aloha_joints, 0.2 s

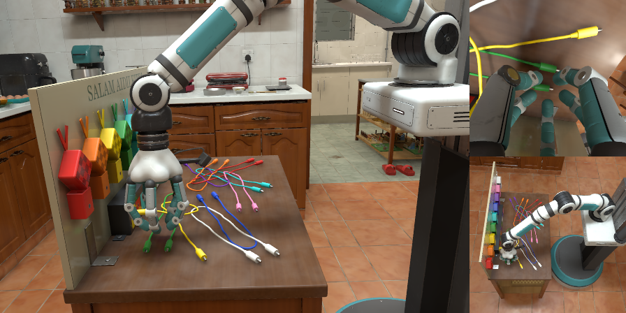R joints -20 58 71 7 48 -38, 678 256 860, 0 10 -100, 59 80 8, 33, tips 0 -25 147, 23 -7 146, 14 20 146, -14 19 146, -23 -8 147. Torso joints 722. Base. Camera 515 908 1184, 1 -96 -28, -100 0 -4
[-0.356, 1.019, 1.248, 0.126, 0.840, -0.664, 0.21, 0.000, -0.025, 0.147, 0.023, -0.007, 0.146, 0.014, 0.020, 0.146, -0.014, 0.019, 0.146, -0.023, -0.008, 0.147, 0.722, 0.000, 0.000, 0.000]

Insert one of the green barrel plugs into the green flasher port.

[-0.343, 1.023, 1.292, 0.182, 0.788, -0.726, 0.21, 0.000, -0.025, 0.147, 0.024, -0.008, 0.146, 0.014, 0.020, 0.146, -0.015, 0.020, 0.146, -0.024, -0.008, 0.146, 0.722, 0.000, 0.000, 0.000]
